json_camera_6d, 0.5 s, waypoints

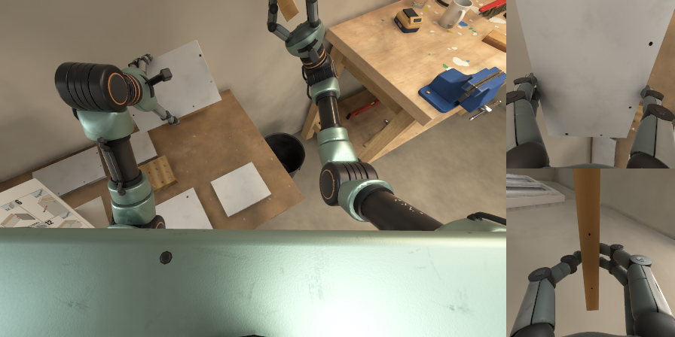R 57 -348 411, -57 -38 -73, 81 -36 -46, 17, tips 0 -18 145, 12 16 146, -12 16 146. L -239 -200 546, 2 -32 95, 37 88 29, 126, tips 0 82 142, 12 -80 143, -12 -80 143. Base. Camera 744, 0 -42 -91
{"right": {"position": [0.057, -0.348, 0.411], "rotation": [0.087, 0.854, -0.512, 0.814, -0.357, -0.458], "gripper": 0.017, "thumb": [0.000, -0.018, 0.145], "index": [0.012, 0.016, 0.146], "middle": [-0.012, 0.016, 0.146]}, "left": {"position": [-0.239, -0.200, 0.546], "rotation": [0.930, -0.343, -0.132, 0.367, 0.883, 0.291], "gripper": 0.126, "thumb": [0.000, 0.082, 0.142], "index": [0.012, -0.080, 0.143], "middle": [-0.012, -0.080, 0.143]}, "base": [0.000, 0.000, 0.000]}

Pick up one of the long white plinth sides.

{"right": {"position": [0.057, -0.348, 0.411], "rotation": [0.086, 0.854, -0.512, 0.814, -0.357, -0.458], "gripper": 0.002, "thumb": [0.000, 0.015, 0.127], "index": [0.012, -0.012, 0.131], "middle": [-0.012, -0.013, 0.131]}, "left": {"position": [-0.241, -0.208, 0.512], "rotation": [0.932, -0.319, -0.169, 0.360, 0.857, 0.368], "gripper": 0.126, "thumb": [0.000, 0.038, 0.151], "index": [0.012, -0.044, 0.152], "middle": [-0.012, -0.045, 0.152]}, "base": [0.000, 0.000, 0.000]}
